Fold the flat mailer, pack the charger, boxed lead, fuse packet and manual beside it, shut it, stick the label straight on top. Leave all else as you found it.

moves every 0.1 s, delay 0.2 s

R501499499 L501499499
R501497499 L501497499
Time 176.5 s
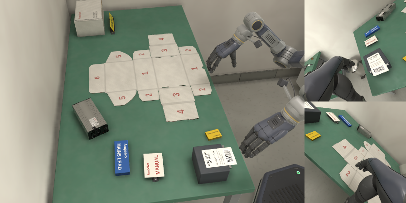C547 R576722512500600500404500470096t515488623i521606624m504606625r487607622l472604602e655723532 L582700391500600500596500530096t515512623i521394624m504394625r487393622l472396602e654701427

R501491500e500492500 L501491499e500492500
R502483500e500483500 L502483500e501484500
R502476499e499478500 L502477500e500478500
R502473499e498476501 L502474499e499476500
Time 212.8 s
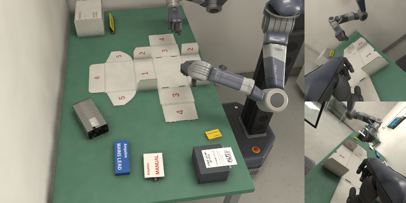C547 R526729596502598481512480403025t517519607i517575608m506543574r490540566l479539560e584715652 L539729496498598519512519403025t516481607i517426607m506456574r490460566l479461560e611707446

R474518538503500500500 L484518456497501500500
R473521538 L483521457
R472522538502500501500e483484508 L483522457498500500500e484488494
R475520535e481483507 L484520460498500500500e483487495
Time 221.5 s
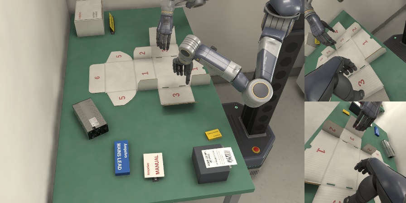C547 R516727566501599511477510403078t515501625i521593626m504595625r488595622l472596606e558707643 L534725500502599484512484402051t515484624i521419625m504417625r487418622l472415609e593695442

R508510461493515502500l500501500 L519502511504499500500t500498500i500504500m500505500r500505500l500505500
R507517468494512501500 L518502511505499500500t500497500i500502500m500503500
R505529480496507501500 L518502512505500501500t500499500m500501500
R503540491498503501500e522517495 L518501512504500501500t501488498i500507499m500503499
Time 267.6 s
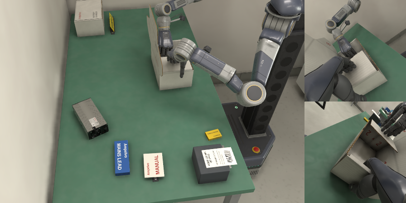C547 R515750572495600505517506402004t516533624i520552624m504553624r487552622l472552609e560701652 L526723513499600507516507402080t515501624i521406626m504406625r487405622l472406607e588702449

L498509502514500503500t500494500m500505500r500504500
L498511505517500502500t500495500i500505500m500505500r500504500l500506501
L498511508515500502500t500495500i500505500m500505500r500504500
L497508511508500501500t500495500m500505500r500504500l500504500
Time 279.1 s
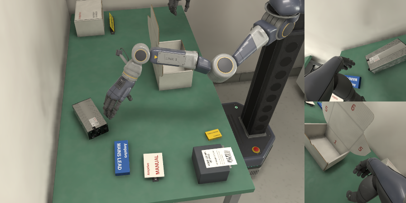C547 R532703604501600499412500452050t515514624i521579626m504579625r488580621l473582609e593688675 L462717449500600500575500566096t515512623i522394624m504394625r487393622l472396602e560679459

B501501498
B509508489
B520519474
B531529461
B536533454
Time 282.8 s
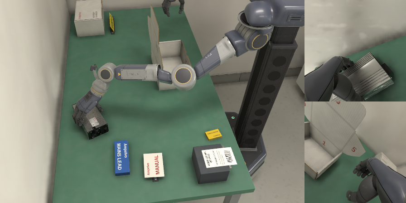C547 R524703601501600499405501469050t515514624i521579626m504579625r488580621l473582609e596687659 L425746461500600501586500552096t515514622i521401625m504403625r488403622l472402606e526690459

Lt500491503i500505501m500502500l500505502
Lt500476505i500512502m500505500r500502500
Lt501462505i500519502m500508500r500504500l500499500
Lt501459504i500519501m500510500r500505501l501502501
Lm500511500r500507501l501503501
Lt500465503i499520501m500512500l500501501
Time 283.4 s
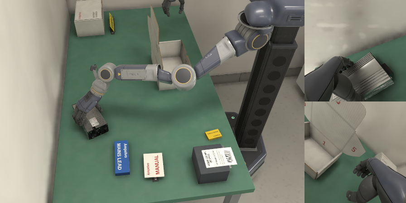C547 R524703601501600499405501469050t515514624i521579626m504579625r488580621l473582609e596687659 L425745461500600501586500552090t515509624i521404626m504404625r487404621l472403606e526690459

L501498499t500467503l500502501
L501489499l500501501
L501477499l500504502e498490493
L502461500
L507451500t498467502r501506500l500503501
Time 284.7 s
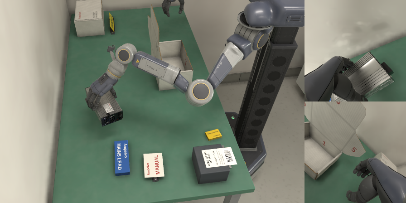C547 R523702600501600499405501469050t515514624i521579626m504579625r488580621l473582609e596687659 L449716458499600500590501543087t516506625i520404626m504405626r488405622l472406607e543692436

L544475495500505499500t495468502l501500500e524503484
L541477495500505499500e521501486
L525485497i501519501l500502501e513500491
L508493499e504499496
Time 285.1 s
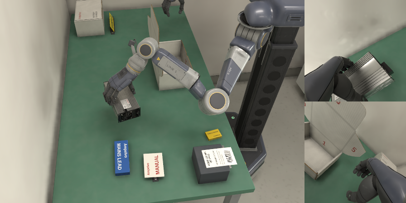C547 R523703600501600499405501469050t515514624i521579626m504579625r488580621l473582609e596687659 L468707455499600500594501535087t515506624i520405626m504405626r488405622l472406607e554694428

Le498499500
L500497501500501500500
hold
hold
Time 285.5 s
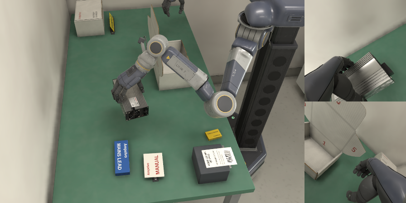C547 R523703601501600499405501469050t515514624i521579626m504579625r488580621l473582609e596687659 L472705454500600500594500533087t514507624i521405626m505405626r488405622l472406607e555694428

hold
L501496501
hold
R502500501 L501495502t498469502
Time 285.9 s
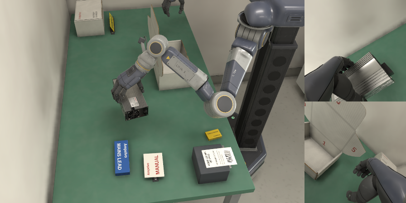C547 R524702600501600500405501469050t515514624i521579626m504579625r488580621l473582609e596687659 L472705454500600500594500533087t514507624i521405626m505405626r488405622l472406607e556694428

hold
hold
hold
hold
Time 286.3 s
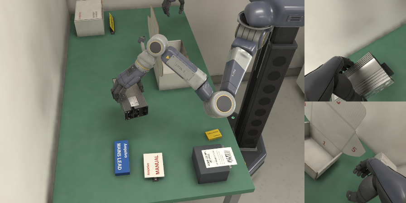C547 R524703601501600500405501469050t515514624i521579626m504579625r488580621l473582609e597687659 L472704455500600500594500533086t515506624i521405626m505405626r488405622l472406607e555694428

B498502499
B491507496
B480514491
B470521487
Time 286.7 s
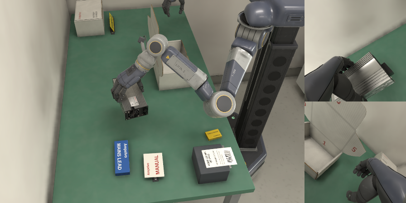C547 R525703600501600499405501469050t515514624i521579626m504579625r488580621l473582609e599687658 L473705455500600500595500532086t515506624i521405626m505405626r488405622l472406607e556694427

B462527483
B456532480
R501499499 Lt499470502r500508501 B452535478
B451536478
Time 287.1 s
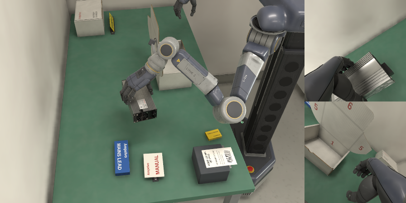C547 R545703592501600499403501474050t515514624i521579626m504579625r488580621l473582609e621687646 L485704449500600500596500528086t515506624i521405626m505405626r488405622l472406607e566694418

B451536478
L500497500 B453535478
Lt498470503m499511500r500506500 B457532480
B463527483
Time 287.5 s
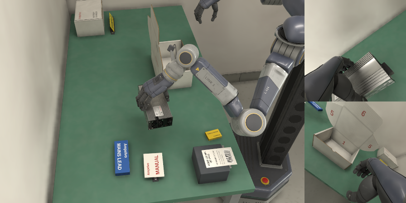C547 R569703579501600499402501481050t515514624i521579626m504579625r488580621l473582609e649687628 L500704441500600500598500521086t515506624i521405626m505405626r488406622l472406608e579694404

B470521487
B480514491
B490507496
hold
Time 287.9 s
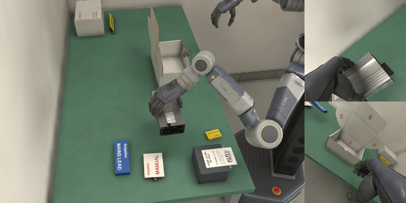C547 R585702570501600500401501485050t515514624i521579626m504579625r488580621l473582609e666687616 L510704434500600500599500517087t515508624i521405626m504405626r488406622l472406608e586694395

hold
hold
hold
hold
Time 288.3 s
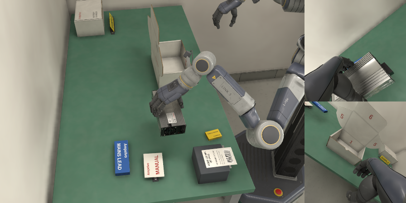C547 R584703571501600499401501485050t515514624i521579626m504579625r488580621l473582609e666687616 L509705435500600500599500516087t515508624i521405626m504405626r488406622l472406608e587694395

L503496499
hold
hold
L516497517503503503500
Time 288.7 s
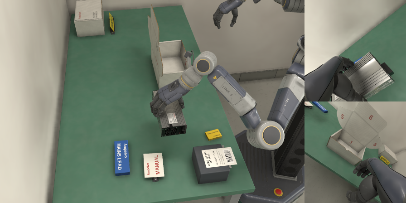C547 R585702570501600499401501485050t515514624i521579626m504579625r488580621l473582609e667687616 L510704434500600500599500517087t515508624i521405626m504405626r488406622l472406608e587694395

L531496532506506506500t498470503i499519501m501511499r500507501l500501500
L537496539507507506500
L536496538508506506500e513520506
L535498538508506506500r500506500l500498499e513519507
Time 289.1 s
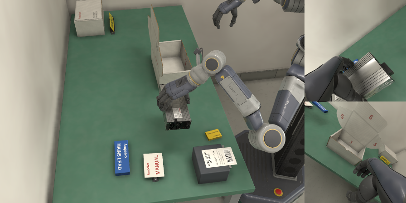C547 R585703570501600499401501485050t515514624i521579626m504579625r488580621l473582609e667687616 L519704446493599508599506510087t515508624i521405626m504405626r488406622l472407608e591701397

L534499538507506506500e511519510
L530499539506506505500e505516512
L524498540505505504500e496510514
L516499542e481502516
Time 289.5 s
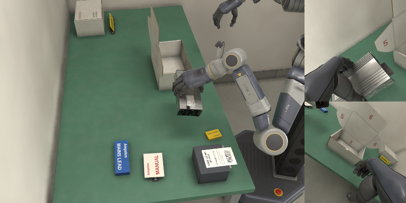C547 R585703570501600499401501485050t515514624i521579626m504579625r488580621l473582609e667687616 L533705464485597519599515502087t515508624i521405626m505405626r487406622l472407608e597709401

L508500545e468495522
L500501547499499498500e459488530
L494501548497497497500e455482537
L490501549496496497500e457480543
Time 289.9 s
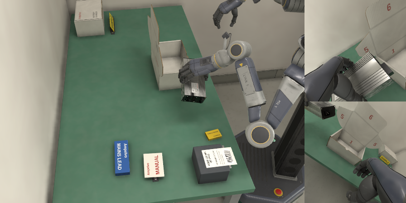C547 R585703570501600499401501485050t515514624i521579626m504579625r488580621l473582609e666687616 L537706484485597521599515501087t515508624i521405626m505405626r487406622l472406608e585708411

L489501549495496496500e462480547
L490501549495496496500e469480549
L490500549496496497500e476480550
L489501549496497497500e482479550
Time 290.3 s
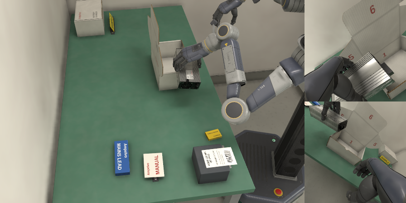C547 R585703570501600499401501485050t515514624i521579626m504579625r488580621l473582609e667687616 L532708505490599513599509506087t515508624i521405626m505405626r487406622l472406608e568699432

L489501549495497496500e488479551
L489501549496496496500e493478552
L489501549496496497500e497476552
L489501548496497497500e502475554
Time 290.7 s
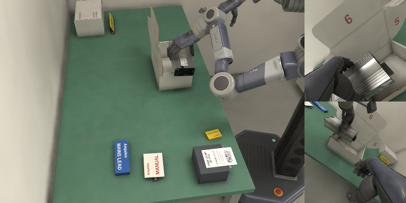C547 R585703571501600499401501485050t515514624i521579626m504579625r488580621l473582609e667687616 L526710528496600506599503512087t515508624i521405626m505405626r487406622l472406608e563690455

L490500545496497497500e508475552
L494499527e507484534
Le502494510
L500496496500500500500
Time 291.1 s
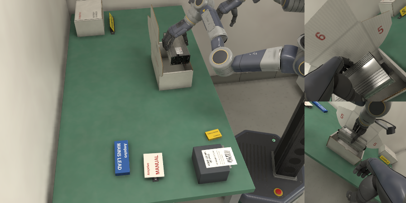C547 R585703571501600499401501485050t515514624i521579626m504579625r488580621l473582609e667687616 L522712546500600500599500516087t515508624i521405626m505405626r487406622l472406608e565681475

hold
hold
L501497499500500501500
hold
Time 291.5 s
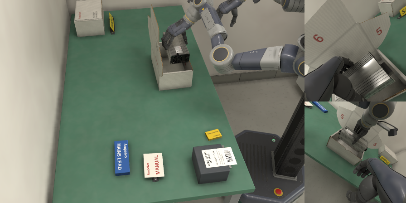C547 R585703570501600499401501485050t515514624i521579626m504579625r488580621l473582609e666687616 L522712546501600500599499516087t515508624i521405626m505405626r487406622l472406608e565681475

L497505497t498471503i501520501m500511499l498498499
L490518495
L489530494
L495533497500501500500
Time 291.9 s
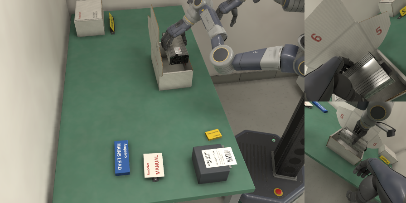C547 R585703571501600499401501485050t515514624i521579626m504579625r488580621l473582609e667687616 L520717545500600500599500516087t515508624i521405626m505405626r487406622l472406608e565683474

L500534499
L502534500e505512499
L502532499e505510500
L501526498e505509501
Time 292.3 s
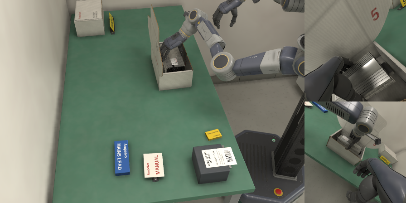C547 R585703571501600499401501485050t515514624i521579626m504579625r488580621l473582609e667687616 L518733545500600500599500515087t515508624i521405626m505405626r488406622l472406608e568690473

L501520498e505507502
L501513499e503504502
L501505499e501501502
hold
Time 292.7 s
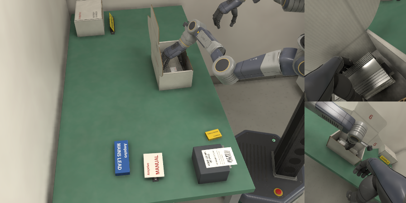C547 R585703571501600499401501485050t515514624i521579626m504579625r488580621l473582609e667687616 L518744545500600500599500515087t515508624i522406626m504406626r487406622l472406607e570693473

L501501498
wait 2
L501503498t499486503i500509501m500505500r500503500l500499500
L501502498t500501500i500501500m500501500r500501500l500500501
Lt500501500i500498500m500498500r500498500l500499499
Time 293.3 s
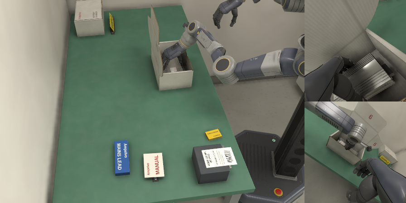C547 R585703571501600499401501485050t515514624i521579626m504579625r488580621l473582609e666687616 L518744545500600500599500516087t515508624i522406626m504406626r487406622l472406607e570693473

L502501499t500501500i500497500m500497500r500497500l500498499
R501499499 L502500499t500501500i500497501m500496500r500496500l500496498
Li500493499m500490500r500492500l499490495
L501500498t500499500i499493498r500492500l500490495
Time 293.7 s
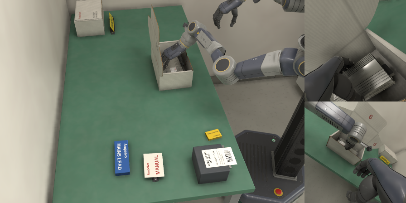C547 R585703571501600499401501485050t515514624i521579626m504579625r488580621l473582609e666687616 L518744545500600500599500515095t515513623i522402626m504403626r487404622l472405607e570693473

L501498498i499494498r500492500
L501491499i499495498
L501482499i499495498
L501469499i500499499
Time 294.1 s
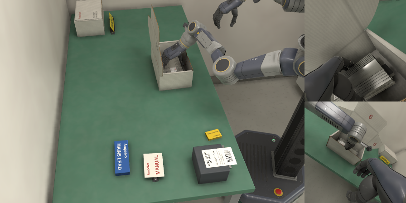C547 R585703571501600499401501485050t515514624i521579626m504579625r488580621l473582609e667687616 L518744545500600500599500516096t515512623i521395625m504394626r487394622l472396602e569693473

L502460498
L504455499i501500500e492481502
L508457498e492481501
L513465488501501501500i500497499
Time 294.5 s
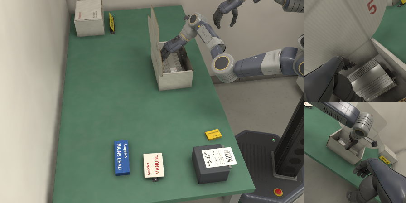C547 R585703571501600499401501485050t515514624i521579626m504579625r488580621l473582609e667687616 L519729545500600500599500516096t515512623i521397625m504394626r487393622l472395602e567687473

L517475475502502502500
L516486461504503503500
L514494450505504503500
L513497446505504503500e503523444
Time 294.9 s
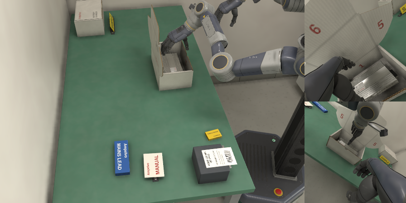C547 R585703571501600499401501485050t515514624i521579626m504579625r488580621l473582609e667687616 L524715538497600502599502513096t515512623i521396625m504394626r487393622l472395602e564689462

L513498446505505503500e509521445
L513499447505505503500e516522444
L513498447505505503500e523522446
L513498447504504503500e529521447
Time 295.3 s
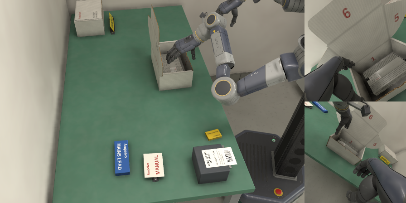C547 R585703570501600499401501485050t515514624i521579626m504579625r488580621l473582609e667687616 L529714515492599511600507507096t515512623i521396625m504394626r487393622l472395602e568699437

L513498446504504504500e536520449
L512498447505505504500e545521451
L511498448505504503500e551519457
L506498450504503502500
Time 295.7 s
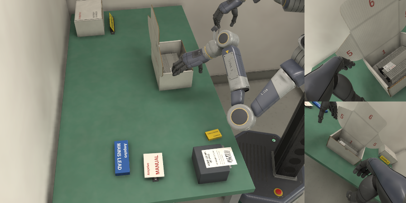C547 R585703570501600499401501485050t515514624i521579626m504579625r488580621l473582609e667688616 L535713492487597519599513501096t515512623i521396625m504394626r487393622l472395602e584709414

L498499453502502502500
L488502456
L479504459499499499500e517495483
L470505462497498497500e501488485
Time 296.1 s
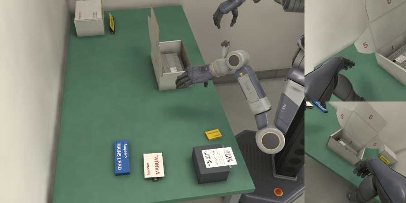C547 R585702570501600499401501485050t515514624i521579626m504579625r488580621l473582609e666687616 L535712471485596524599517497096t515512623i521396625m504394626r487393622l472395602e604714402

L463506465496497497500e491485489
L461506466496497497500e487485491
L461506466496497498500e485484492
L461506467496497498500
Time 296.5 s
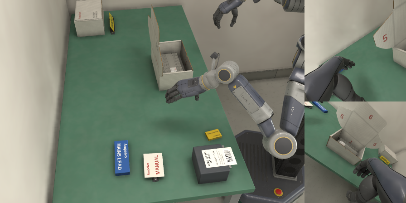C547 R585703570501600499401501485050t515514624i521579626m504579625r488580621l473582609e667687616 L521715455488597520599512499096t515512623i521396625m504394626r487393622l472395602e602708396

L462506467495496497500
L462506467495496497500
L461506467496497498500
L461506466496497498500e479481501
